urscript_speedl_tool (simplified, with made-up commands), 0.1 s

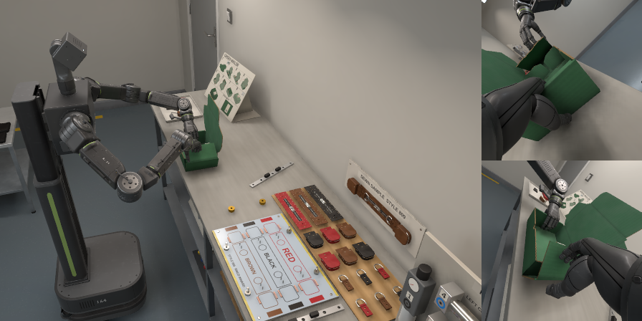R -219 1015 1576, 3 98 17, 25 -18 95, 53, tips 13 7 105, 18 73 105, 3 74 105, -10 75 102, -23 75 92. L -259 1112 1839, 7 98 -19, -30 20 93, 10, tips 12 -27 104, 18 -49 105, 4 -51 104, -11 -47 102, -24 -49 92. Base. Camera 1947, 0 55 83, 100 -1 0

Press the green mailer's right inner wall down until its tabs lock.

right: speedl(in_tool([-0.028, -0.003, 0.001, 0.03, 0.07, -0.49]), a=5)
right: rq_move(68)
right: set_thumb([0.000, 0.000, 0.000])
right: set_index([0.000, 0.000, 0.000])
right: set_middle([0.000, 0.000, 0.000])
right: set_ring([0.000, 0.000, 0.000])
right: set_little([0.000, 0.000, 0.000])
left: speedl(in_tool([0.000, 0.000, 0.000, 0.00, 0.00, 0.00]), a=5)
left: rq_move(255)
left: set_thumb([0.000, -0.010, -0.005])
left: set_index([0.000, 0.000, 0.000])
left: set_middle([0.000, 0.000, 0.000])
left: set_ring([0.000, 0.000, 0.000])
left: set_little([0.000, 0.000, 0.000])
set_base([0.000, 0.000, 0.00])
